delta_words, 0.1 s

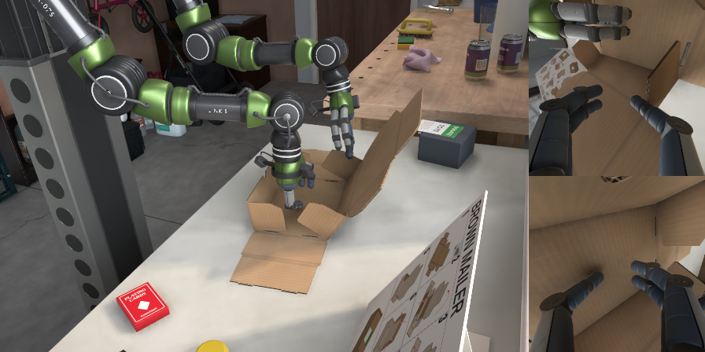R 42 576 931, 23 85 47, 38 -52 77, 38, tips 0 -27 144, 12 28 147, -12 28 147. L 154 493 987, -3 62 -79, 34 75 57, 38, tips 0 28 145, 12 -28 146, -12 -28 146. Base. Camera 607, -4 49 87, 100 8 0

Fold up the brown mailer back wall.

R left 1 down 13 near 1 tipaway 1 open 31t500469502i500499499m500499500 L left 37 down 7 away 12 tipleft 5 open 2t500501500i500500500m500500500 B500500500
